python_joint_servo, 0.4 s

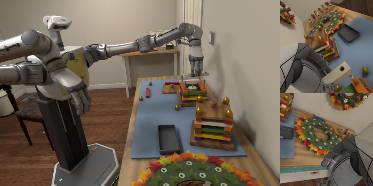R joints 94 95 -71 114 -96 76 -127, 544 -342 260, 0 0 -100, 98 -17 0, 30, tips 15 28 134, 25 73 135, 7 74 135, -11 74 132. L joints 84 47 -50 53 104 -82 -41, 804 255 212, 0 0 -100, -41 91 0, 19, tips 16 -33 134, 25 -69 135, 7 -68 135, -11 -67 132. Torso joints 650. Base. Camera 1020 -729 558, -46 78 -42, 88 47 -8
right.servo_j([1.636, 1.654, -1.245, 1.993, -1.672, 1.321, -2.209])
right.gripper.move(0.030)
right.move_thumb(0.015, 0.028, 0.134)
right.move_index(0.025, 0.073, 0.135)
right.move_middle(0.007, 0.074, 0.135)
right.move_ring(-0.011, 0.074, 0.132)
left.servo_j([1.467, 0.813, -0.875, 0.923, 1.814, -1.429, -0.723])
left.gripper.move(0.019)
left.move_thumb(0.016, -0.033, 0.134)
left.move_index(0.025, -0.069, 0.135)
left.move_middle(0.007, -0.068, 0.135)
left.move_ring(-0.011, -0.067, 0.132)
torso.move(0.650)
base.move(0.000, 0.000, 0.000)

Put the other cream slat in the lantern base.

right.servo_j([1.634, 1.654, -1.246, 1.995, -1.674, 1.319, -2.207])
left.servo_j([1.443, 0.817, -0.902, 0.934, 1.850, -1.409, -0.773])
left.gripper.move(0.004)
left.move_thumb(0.016, -0.053, 0.128)
left.move_index(0.024, -0.058, 0.132)
left.move_middle(0.006, -0.063, 0.133)
left.move_ring(-0.011, -0.063, 0.130)
torso.move(0.651)
